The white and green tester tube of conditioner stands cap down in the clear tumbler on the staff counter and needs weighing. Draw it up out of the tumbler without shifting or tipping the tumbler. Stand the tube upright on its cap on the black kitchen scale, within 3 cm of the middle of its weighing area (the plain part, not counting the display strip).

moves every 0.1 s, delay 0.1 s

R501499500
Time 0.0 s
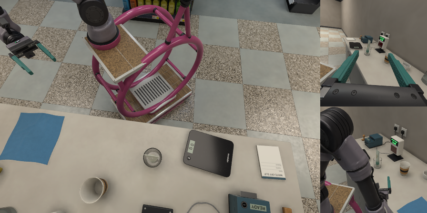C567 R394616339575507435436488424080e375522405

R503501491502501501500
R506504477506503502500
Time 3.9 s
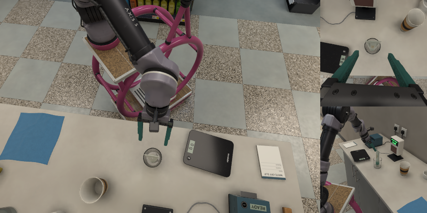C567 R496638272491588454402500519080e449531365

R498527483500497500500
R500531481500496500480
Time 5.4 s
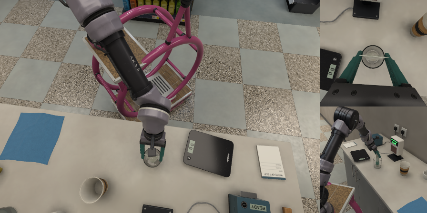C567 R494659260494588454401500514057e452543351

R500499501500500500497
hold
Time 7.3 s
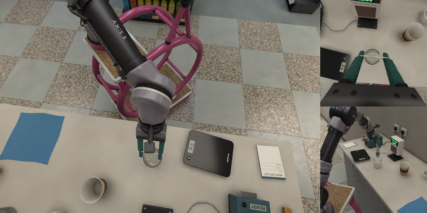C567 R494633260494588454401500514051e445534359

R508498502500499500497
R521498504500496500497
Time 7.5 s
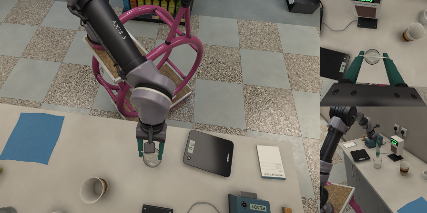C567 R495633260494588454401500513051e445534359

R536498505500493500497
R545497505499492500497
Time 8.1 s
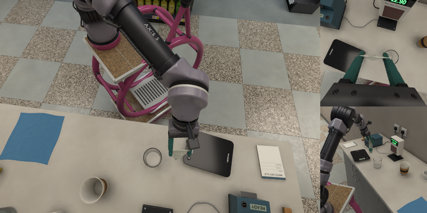C567 R521632262502589453400500496051e454540355

R553504507499490500497e520523487
R551507506499490500497e522524489
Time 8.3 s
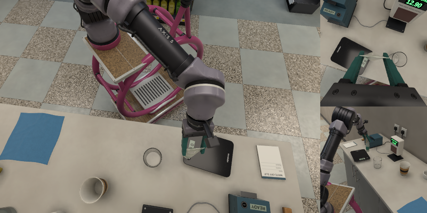C567 R532633263505589454401500489051e458544353

R551510507500490499497e526525492
R549514507500490499497e527528492
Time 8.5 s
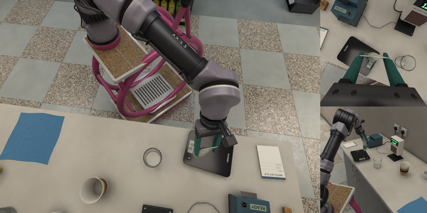C567 R543635263508588454402500482051e463550350

R546521506500492500497
R540528506499495500497
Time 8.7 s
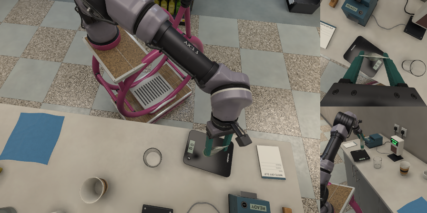C567 R554639264512589455403500475051e469556348

R530531505499497500497
R517530504
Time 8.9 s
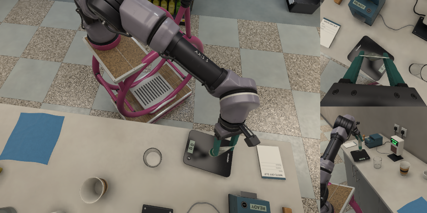C567 R562646265513588455404499472051e475563347

R507525501500500499500
R502517502
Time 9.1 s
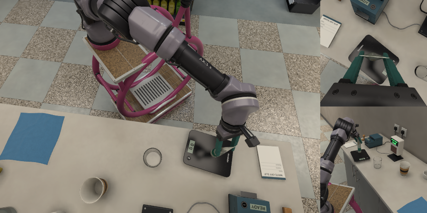C567 R565652265513588455404499471051e479568346

R500510501
R499505501
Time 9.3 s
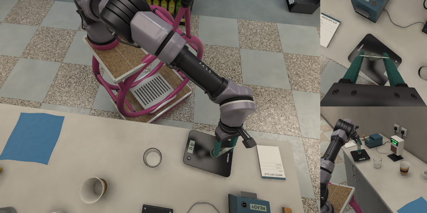C567 R565656265513588455404500472051e480570345

R500503501
hold
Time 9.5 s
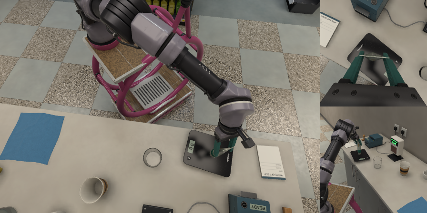C567 R565657265513588455404500472051e480570345

R500499502
hold
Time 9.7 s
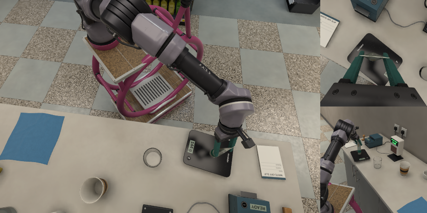C567 R565657265513588455404500472051e480571345

hold
R500499501500500500529
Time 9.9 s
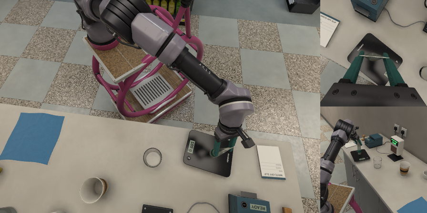C567 R565657265513588455404500472051e480570345

hold
hold
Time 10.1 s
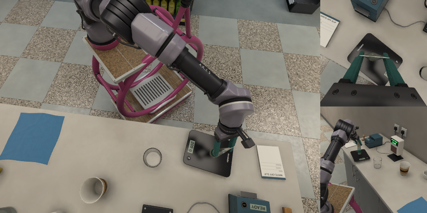C567 R565657265513588455404500472051e480571345

hold
hold
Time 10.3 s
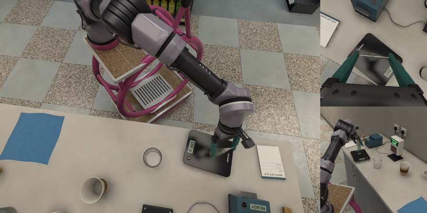C567 R565657265513588455404500472080e480571345

hold
R498493504
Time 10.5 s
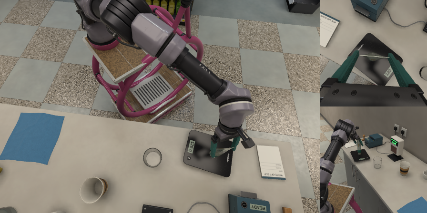C567 R565657265513588455404500472080e480571345

R497481510499500500500
R495468515
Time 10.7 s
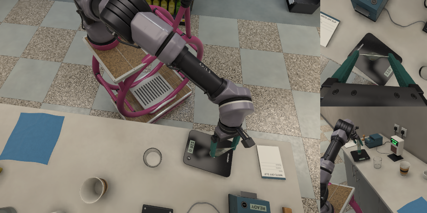C567 R565654267513588455404500472080e479567346

R495458518499500500500
R494452518499500500500
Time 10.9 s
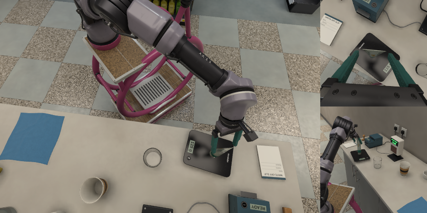C567 R564648269514588454404500472080e478564348

R495450518498500500500
R495454515
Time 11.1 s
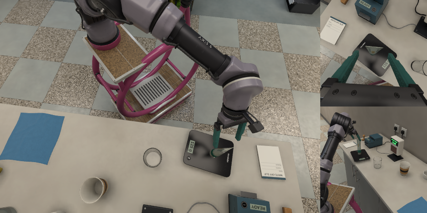C567 R563638273514587453404500472080e475557351

R496461512499500499500
R497473507
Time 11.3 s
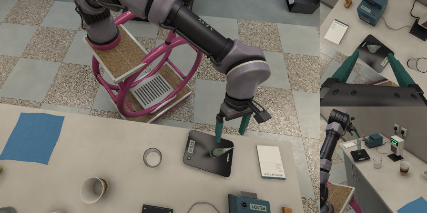C567 R562629276514587452404500472080e473552354

R499487503
hold
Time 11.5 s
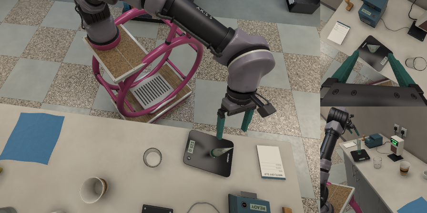C567 R562624277515586452404500472080e471548356

hold
hold
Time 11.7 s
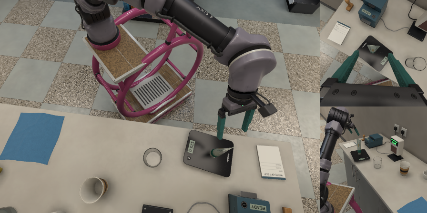C567 R562624277514587452404500472080e471548356

hold
hold
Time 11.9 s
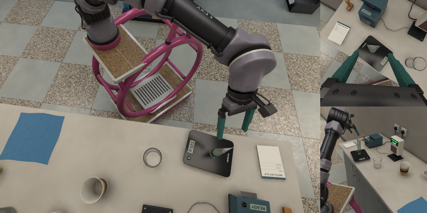C567 R562624277514587452404500472080e471548356

hold
hold
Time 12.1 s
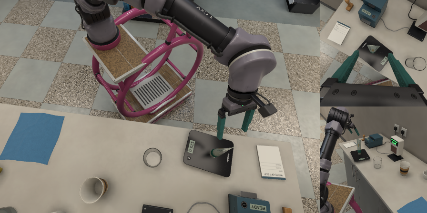C567 R562624277514587452404500472080e471548356

hold
hold
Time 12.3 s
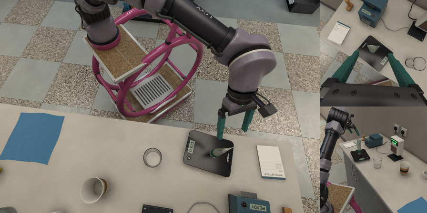C567 R562624277514587452404500472080e471548356

done
